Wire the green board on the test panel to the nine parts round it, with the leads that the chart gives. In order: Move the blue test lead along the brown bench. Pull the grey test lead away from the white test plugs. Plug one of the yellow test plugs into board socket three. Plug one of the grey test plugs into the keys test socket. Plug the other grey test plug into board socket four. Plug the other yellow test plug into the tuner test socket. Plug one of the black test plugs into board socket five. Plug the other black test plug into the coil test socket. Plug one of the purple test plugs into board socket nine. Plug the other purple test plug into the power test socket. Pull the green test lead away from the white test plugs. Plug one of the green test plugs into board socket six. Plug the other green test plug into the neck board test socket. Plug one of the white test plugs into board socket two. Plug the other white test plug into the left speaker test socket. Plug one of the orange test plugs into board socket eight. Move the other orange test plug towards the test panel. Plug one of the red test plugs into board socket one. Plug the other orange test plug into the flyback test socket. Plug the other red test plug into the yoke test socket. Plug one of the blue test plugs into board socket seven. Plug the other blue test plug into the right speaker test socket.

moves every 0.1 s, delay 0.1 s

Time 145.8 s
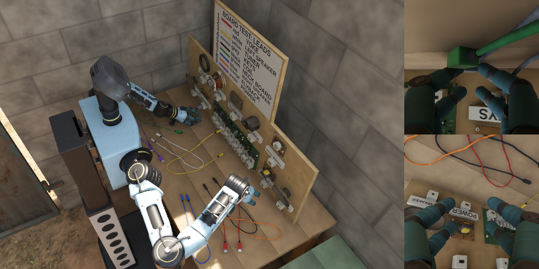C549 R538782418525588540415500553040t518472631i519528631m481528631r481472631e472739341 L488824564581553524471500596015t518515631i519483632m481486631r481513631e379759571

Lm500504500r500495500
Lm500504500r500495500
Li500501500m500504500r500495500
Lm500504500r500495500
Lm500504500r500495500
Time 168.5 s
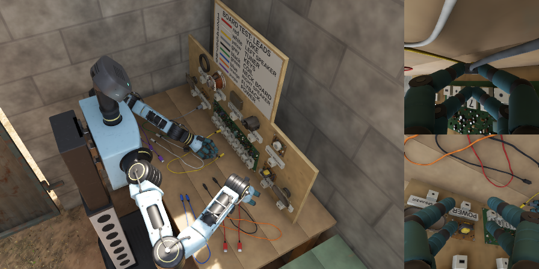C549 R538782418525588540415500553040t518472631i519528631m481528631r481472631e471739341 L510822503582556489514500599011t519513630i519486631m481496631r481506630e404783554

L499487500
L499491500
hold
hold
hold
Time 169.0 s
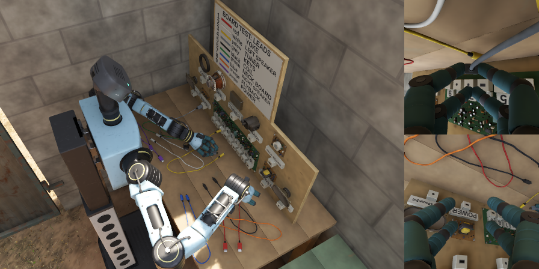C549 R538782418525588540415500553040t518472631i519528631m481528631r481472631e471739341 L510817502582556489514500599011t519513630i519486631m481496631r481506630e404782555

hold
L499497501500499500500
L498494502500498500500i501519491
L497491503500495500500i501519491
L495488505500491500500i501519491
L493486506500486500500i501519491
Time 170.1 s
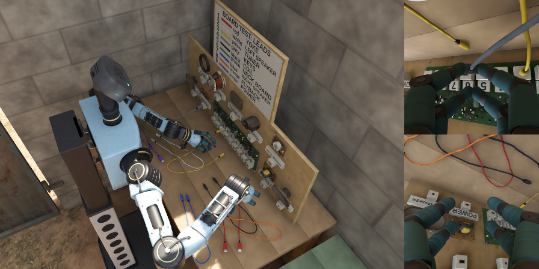C549 R538782418525588540415500553040t518472631i519528631m481528631r481472631e471739341 L507810507582556512486500599011t518513630i519486630m481496630r481506630e404786551

L495492514500477500500t500476487i501537474m500535471r500465473
L500498515500480500500t500475486i501538472m500536469r500464471
L508506517501484500500i501538472
L515513518501488500500i501538472
L519516518501492500500t500480490i501532480m500531477r500470479
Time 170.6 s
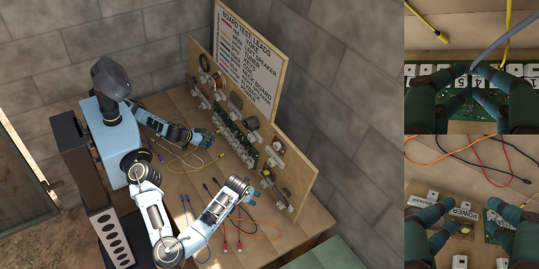C549 R538782418525588540415500553040t518472631i519528631m481528631r481472631e472739341 L507809513576556534459500591010t518513630i519487630m481497630r481506630e407790544

L519517516500495500500i501532480m500530477
L515514513500497500500t500478488i501535476m500533473r500467475
L510511509t500475486i501538472m500536469r500464471
L505506505i501538472
L502503503500499500500t500477488i501536476m500534473r500467475
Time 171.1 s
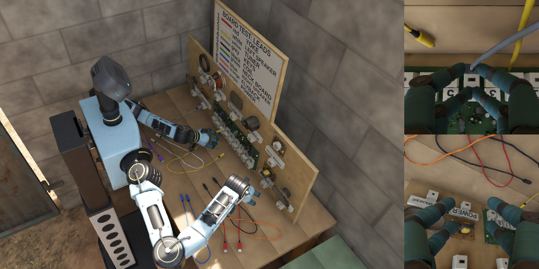C549 R538782418525588540415500553040t518472631i519528631m481528631r481472631e472739341 L513815518573556539454500589010t518513630i519487630m481497630r481506630e411790542

L500500501t500483492i501529483m500527481r500473482
Lt500489496i501521490m500519489r500481490
L499499500t500490497i501519491m500518490r500483491
Lt500489496i501519491
L499499501500500499500i501519491r500482490
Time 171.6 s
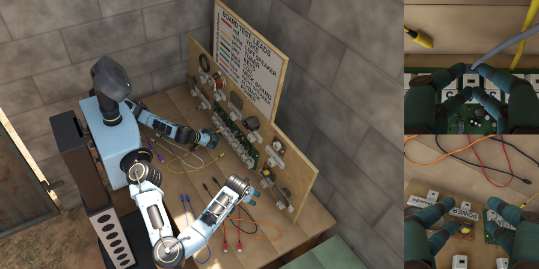C549 R538782418525588540415500553040t518472631i519528631m481528631r481472631e471739341 L514815519573556539453499588011t518514631i519487630m481496631r481507630e412790541

L501497502501499496500
L503494503503499493500
L505491503504498491500
L506490503505498491500
L505492504504498492500
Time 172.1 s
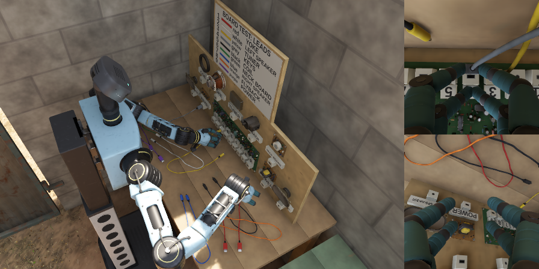C549 R538782418525588540415500553040t518472631i519528631m481528631r481472631e471739341 L516814519576550542452500588011t518514631i519487630m481496631r481506630e411790541

L505494504503499494500
L505496504
L505498504
L506498504
L507499505
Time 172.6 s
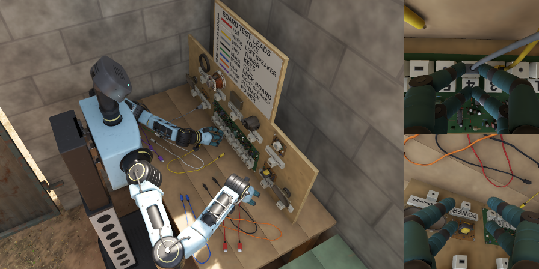C549 R538782418525588540415500553040t518472631i519528631m481528631r481472631e472739341 L518812521578544544451500587011t518514631i519487630m481496631r481506630e412790540

L509499506
L509500506
L510499507t500486494i501521490m500521488r500480489
L511500507t500484492i501524487m500524484r500476485
L510500507t500481491i501528484m500528481r500473482
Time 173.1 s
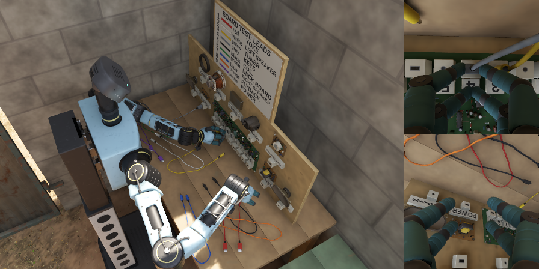C549 R538781418525588540415500553040t518472631i519528631m481528631r481472631e472739341 L521812522578544544451500587011t518514630i519487630m481496631r481506630e414790540

Lt500479490i501531481m500531477r500470479
L502500503t500477488i501534478m500534473r500467475
L499500501t500474486i501537474m500536469r500464471
L496500500i501537474
L495500499i501537474
L495499499i501537474
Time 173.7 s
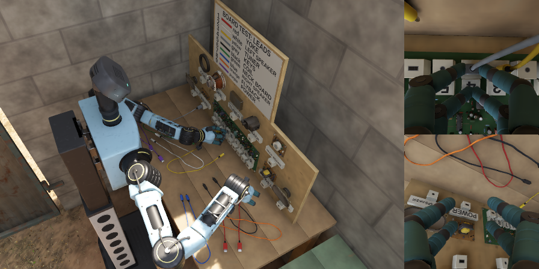C549 R538782418525588540415500553040t518472631i519528631m481528631r481472631e472739341 L522812523578544544451500587010t518513630i519487630m481497630r481506630e415790540

L495499499t500476488i501535477m500534473r500467475
Lt500481491i501529483m500529479r500472481
Lt500478489i501533479m500532475r500469477
Lt500476486i501536475m500535471r500466473
Lt500474485i501538473m500536469r500464471
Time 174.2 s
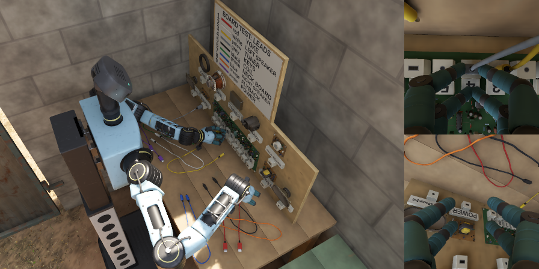C549 R538782418525588540415500553040t518472631i519528631m481528631r481472631e471739341 L521812522578543544451500587010t518513630i519487630m481497630r481506630e414790540

L498499500500500500500t500475486
Li501538473
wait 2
L499499500
hold
Lm500535469r500465471
Lm500534469r500466471
Rt500499500i500501500m500501500r500499500 Lt500476487i500536475m500533472r500468473
R498500504t500498500i500502500m500502500r500498500 L497499500t500488495i500519491m500516489r500484490
R496502509499501500500 L496500499t500501500i500499500m500496500r500504500
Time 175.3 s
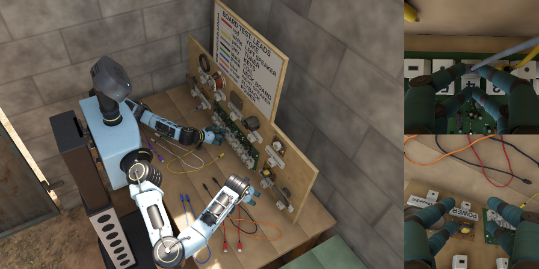C549 R538782418525588540415500553040t518472631i519528631m481528631r481472631e471739341 L521812522578544544451500587010t518513630i519487630m481497630r481506630e414790540

R492505518499503500500r500498500 L496500499t500502500i500498500m500493501r500506501
R488508529498505501500 L496500499t500504500i500496500m500492501r500508501
R484512542498507501500 L495498498t500512500i500489500m500480501r500518501
R480516553498509502500 L493497497t500517500i500485500m500479500r500519500
R478519561498510502500 L488493495t500510500i500490500m500483500r500515500
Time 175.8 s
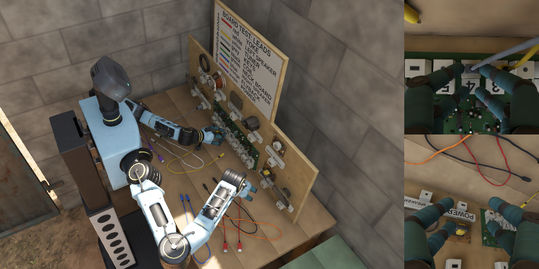C549 R536784425526589537418500557044t518470631i519530631m481529631r481470631e477736343 L520812522578543544451500587021t518519630i519482631m481487631r481515630e414790540

R476520564498511502500 L481490492t500503501r500508500
R475519565498511502500e558476552 L473485493499501501500m500497500
R474519566498511502500e557477562 L467480498498503503500
R475520566498510502500 L464478510497506507500r500500501
R475520566498510502500 L464476523495509510500
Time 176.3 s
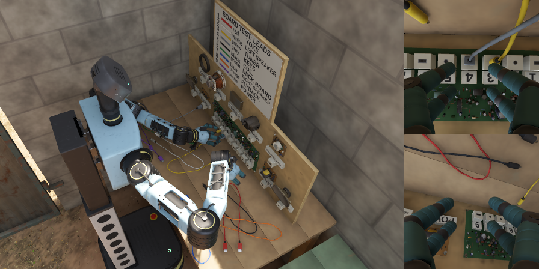C549 R528792449528591530427500568044t518470631i519530631m481530631r481470631e498728359 L513808519578545543452501588041t518529631i519472631m481471631r481529631e409790542

R475520566498511502500 L465475535494512513500m500501500r500499500e467469547
R475520566498511503500 L465473543494514515500
R475520565498511503500 L466472548494516516500r500499500
R475520565499511503500 L466472550494517517500
R476518561499510502500 L466472550495517518500
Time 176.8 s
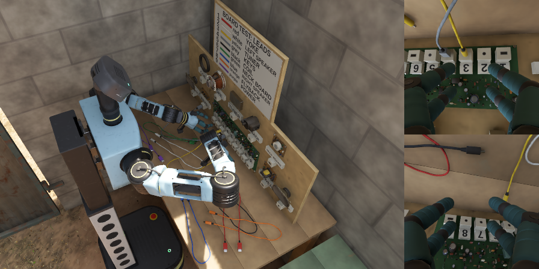C549 R519800475529593522437501578044t518470631i519530631m481530631r481470631e514724391 L500799532575560527465500594041t518528631i519472631m481471631r481529631e396779559

R478516556500509502500 L466472550496517518500
R482513545500507502500e496510554 L467471550496517518500
R487510532500505502500 L467471550497517518500
R492506520500504501500 L469472546497516517500
L472474541498515515500
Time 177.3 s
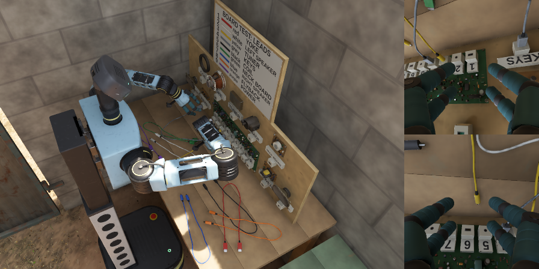C549 R512807495528594517447501585044t518470631i519530631m481530631r481470631e515729416 L487790552562578508488500599041t518528631i519472631m481472631r481528631e381755573

L478479533499512513500
R500499500501500500500 L483484524499509510500
R500499499 L489490515
L494494508500503503500
hold
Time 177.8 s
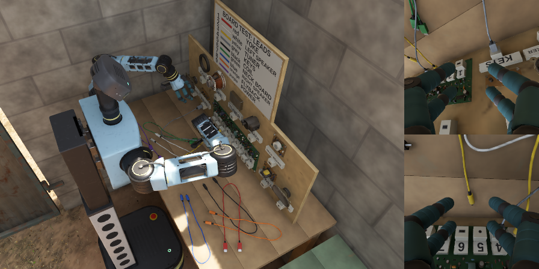C549 R511808498528595516449500586044t518470631i519530631m481530631r481470631e514730419 L478783564548588498503501600041t518528631i519472631m481472631r481528631e376745575

hold
hold
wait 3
R500500498 L500499497
L500499496
hold
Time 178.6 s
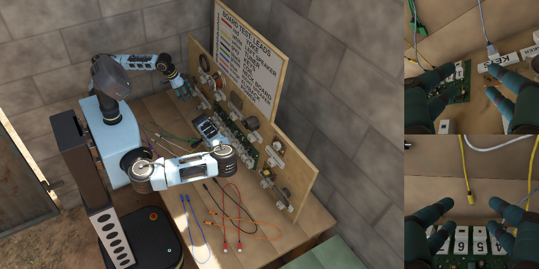C549 R511808498528595517449500586044t518470631i519530631m481530631r481470631e514730419 L478782565548588498504500600041t518528631i519472631m481472631r481528631e376744575

hold
R500499498
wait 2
Rt500501500i500499500m500499500r500501500
R500501499501499498500t500509500i500492500m500492500r500508500
R501503500503499496500t500508498i500488497m500488497r500512497
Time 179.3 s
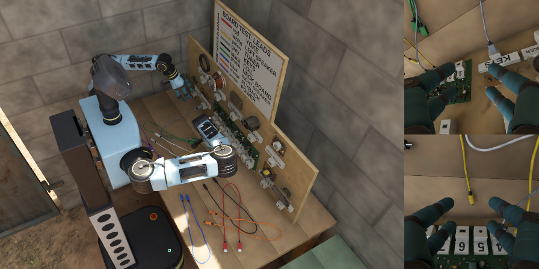C549 R511808498528595517449500586044t518470631i519530631m481530631r481470631e514730419 L478782565548588498504500600041t518528631i519472631m481472631r481528631e376744575

R504506501505498492500t500504500i500496500m500496500r500504500
R506509502508497488500t500505500i500495500m500496500r500504500
R508512503510495484500t500503501m500498501r500502501
R509515504513494481500t500502499i500496499m500496499r500504499
R509516504514494479500t500513495i500479492m500479492r500521492
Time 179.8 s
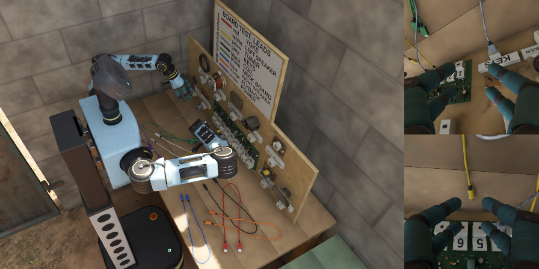C549 R514811499540588526445500584024t518480631i519520631m481520631r481479631e514731419 L478782565547588498504500600041t518528631i519472631m481472631r481528631e376744575

R510517504515494479500t500501500i500499500m500499500r500501500
R509518504516494479500t500506499i500492498m500492498r500508498
R509518504516493480500t500494503i500509504m500509504r500491504e498524500
R509518504515494481500
R508518504513494484500
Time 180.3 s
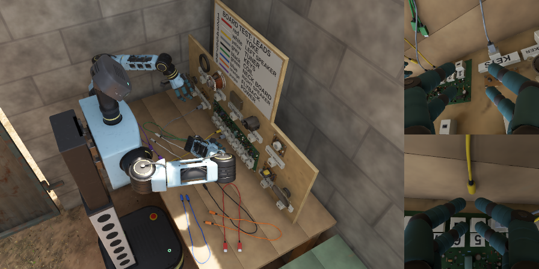C549 R518817502559568545439500579014t518484630i519514630m481514629r481486629e514739418 L478782565548588498504500600041t518528631i519472631m481472631r481528631e376744575

R505518503510496488500i500504501 L499499499
R504516501507497492500
R502513500505498495500
R502509500e497514498
hold
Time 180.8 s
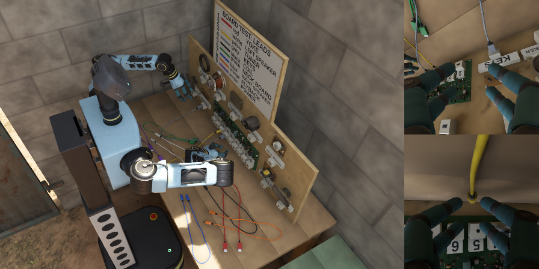C549 R521823503564554554435500576022t518481631i519519631m481519631r481481631e513747419 L478782565548588498504500600041t518528631i519472631m481472631r481528631e376745575

hold
R500500499500500500500
hold
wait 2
R500501498t500506500i500495500m500495500r500505500
R500502498
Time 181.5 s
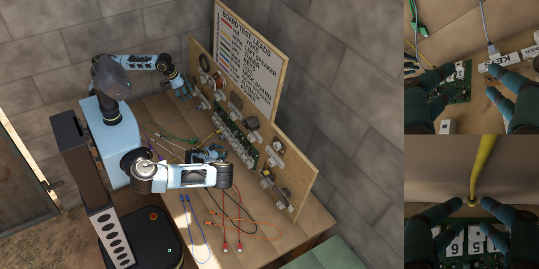C549 R521824504565553555435500576022t518481631i519519631m481519631r481481631e512749418 L478782565547588498504500600041t518528631i519472631m481472631r481528631e376744575

Rt500506500i500495500m500495500r500505500
R500503498t500506500i500494500m500495500r500505500
Rt500506500i500493500m500495500r500505500
Rt500506500i500493499m500495500r500505500
R501503498t500500499i500497499m500495500r500505500
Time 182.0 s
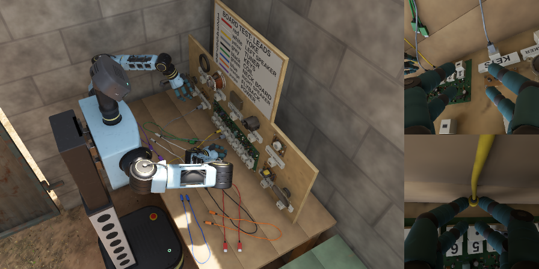C549 R521824504565552556435500576010t518490632i519516632m481511631r481489631e512749418 L477782565548588498504500600041t518528631i519472631m481472631r481528631e376745575

Rm500495500r500505500
Rm500495500r500505500
Rt500506498i500491497m500496498r500504498
Rt500509498i500488496m500493496r500507496
hold
